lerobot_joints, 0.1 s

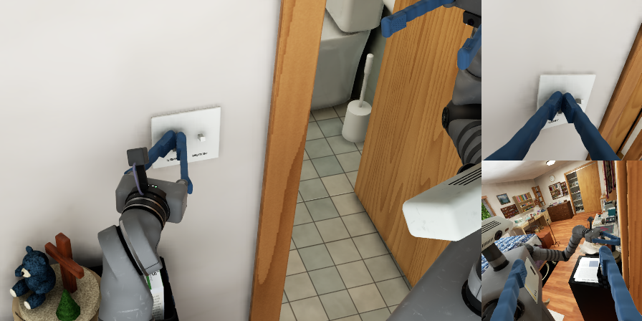R joints 60 47 23 115 -85 119 -28, 293 -275 1410, 12 98 -17, 98 -14 -15, 124. L joints 43 21 -23 120 -133 68 -24, 561 -16 1216, 47 -88 -9, -88 -47 0, 0. Camera -81 683 2100, 42 -58 -70, -78 -63 5
{"right_j1.pos": 59.6, "right_j2.pos": 46.9, "right_j3.pos": 23.2, "right_j4.pos": 115.2, "right_j5.pos": -85.3, "right_j6.pos": 118.6, "right_j7.pos": -28.0, "right_grip.pos": 100, "left_j1.pos": 43.2, "left_j2.pos": 21.4, "left_j3.pos": -23.0, "left_j4.pos": 119.6, "left_j5.pos": -132.7, "left_j6.pos": 67.9, "left_j7.pos": -23.7, "left_grip.pos": 0}

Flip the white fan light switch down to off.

{"right_j1.pos": 59.5, "right_j2.pos": 47.0, "right_j3.pos": 23.1, "right_j4.pos": 115.2, "right_j5.pos": -85.3, "right_j6.pos": 118.6, "right_j7.pos": -28.0, "right_grip.pos": 100, "left_j1.pos": 42.5, "left_j2.pos": 21.1, "left_j3.pos": -23.2, "left_j4.pos": 119.6, "left_j5.pos": -133.2, "left_j6.pos": 67.7, "left_j7.pos": -24.1, "left_grip.pos": 0}
